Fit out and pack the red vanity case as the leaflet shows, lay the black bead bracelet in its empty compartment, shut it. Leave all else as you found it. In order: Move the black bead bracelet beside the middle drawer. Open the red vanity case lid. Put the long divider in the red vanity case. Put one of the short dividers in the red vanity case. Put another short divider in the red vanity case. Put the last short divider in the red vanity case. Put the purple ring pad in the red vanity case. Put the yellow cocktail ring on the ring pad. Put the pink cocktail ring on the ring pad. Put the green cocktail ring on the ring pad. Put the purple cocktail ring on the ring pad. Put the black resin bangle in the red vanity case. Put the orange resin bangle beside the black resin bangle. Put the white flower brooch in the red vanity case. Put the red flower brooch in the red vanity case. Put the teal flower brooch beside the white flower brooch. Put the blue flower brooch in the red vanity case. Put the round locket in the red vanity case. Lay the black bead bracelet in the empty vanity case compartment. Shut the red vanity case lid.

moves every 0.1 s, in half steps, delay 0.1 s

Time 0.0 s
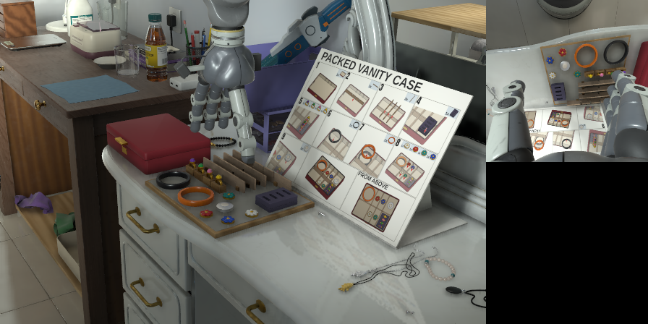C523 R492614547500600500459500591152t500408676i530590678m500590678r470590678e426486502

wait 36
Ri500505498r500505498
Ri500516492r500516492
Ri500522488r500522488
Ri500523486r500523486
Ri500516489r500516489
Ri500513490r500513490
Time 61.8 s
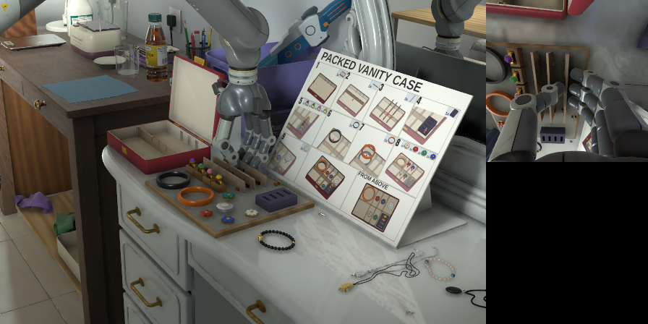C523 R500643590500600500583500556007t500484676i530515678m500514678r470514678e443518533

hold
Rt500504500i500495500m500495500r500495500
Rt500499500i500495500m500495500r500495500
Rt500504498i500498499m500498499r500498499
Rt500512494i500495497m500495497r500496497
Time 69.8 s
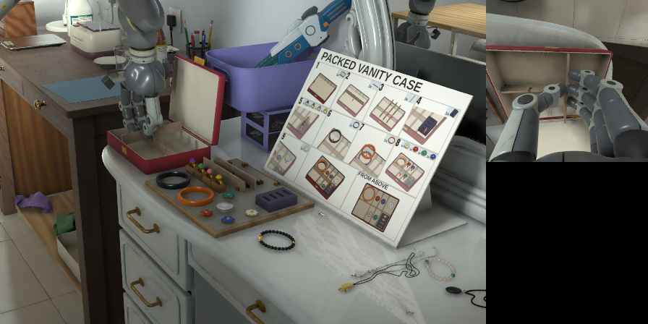C523 R443640628497599514447487584000t500488675i530509677m500510677r470510677e431512540

R501502502496500505500
R503502501496500505500
hold
hold
R500498500501500502500
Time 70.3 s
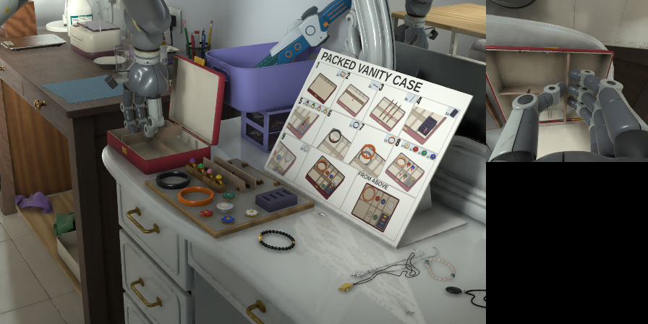C523 R443641628494599512447487584000t500488675i530509677m500509677r470510677e433515541

R500498500
hold
hold
hold
hold
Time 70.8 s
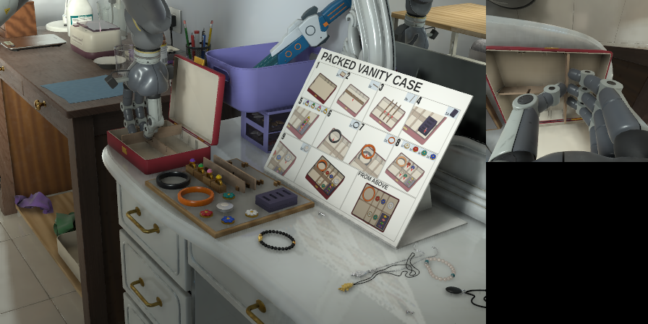C523 R443641628493599512448486584000t500488675i530509677m500509677r470510677e433515540

hold
hold
hold
hold
hold
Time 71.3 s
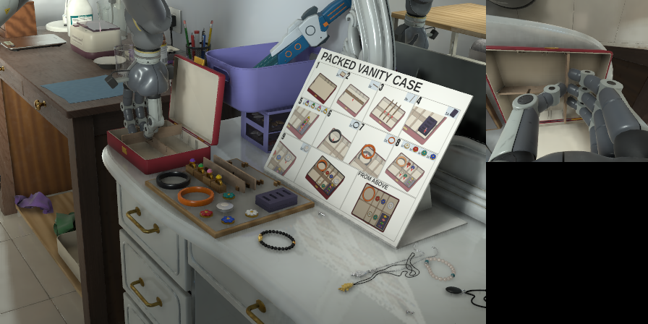C523 R443641628493599512448486584000t500488675i530509677m500510677r470510677e433515540

hold
hold
hold
R500508500
R500518500
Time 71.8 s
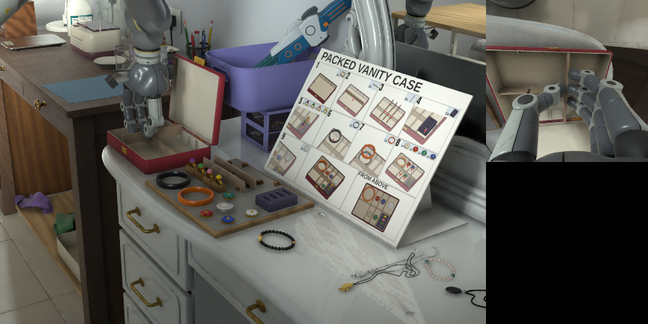C523 R443641628493599512448486584000t500488675i530509677m500509677r470510677e433515540

R500522500
R500520500498500501500
R499512498
hold
hold
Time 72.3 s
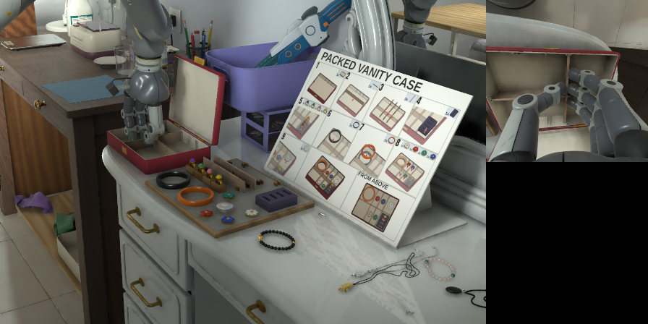C523 R443645628493599511448487584000t500488675i530509677m500509677r470510677e434518542

hold
hold
Rt500510496i500494498m500494498r500494498
Rt500502499i500499499m500499499r500498499
Rt500499500i500501500m500501500r500501500
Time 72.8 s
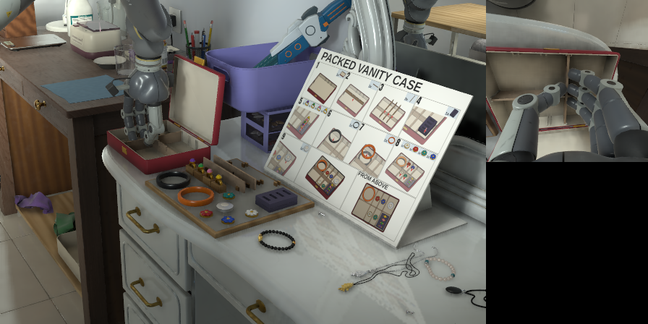C523 R443645628493599511448487584000t500487675i530510678m500510678r470510677e434518542

Rt500498500i500502500m500502500r500502500
Rt500497500i500503500m500503500r500504500
Rt500496500i500504500m500504500r500504500
hold
Ri500504500m500504500r500503500
